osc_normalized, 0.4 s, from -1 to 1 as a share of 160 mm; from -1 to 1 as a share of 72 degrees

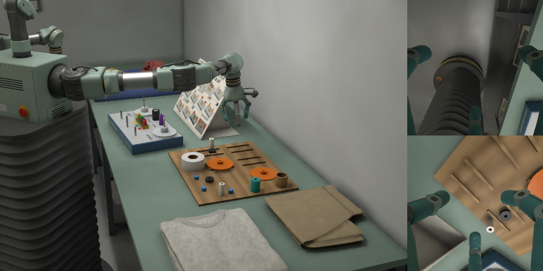R 489 -652 152, 8 -10 -99, -83 54 -12, 74, tips 0 -45 146, 39 23 147, -39 23 146. L 564 314 164, 0 0 -100, 96 -26 0, 120, tips 0 68 147, 59 -34 146, -59 -34 147. Base. Camera -1246 -1264 866, 84 37 -40, 40 -92 0

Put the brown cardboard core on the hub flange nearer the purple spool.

[-0.042, -0.176, -0.255, -0.005, -0.003, -0.006, -0.04, 0.000, 0.000, 0.000, 0.000, 0.000, 0.000, 0.000, 0.000, 0.000, 0.000, 0.000, 0.000, 0.000, 0.000, 0.000, -0.69, 0.000, 0.000, 0.000, 0.000, 0.000, 0.000, 0.000, 0.000, 0.000, 0.000, 0.000, 0.000]
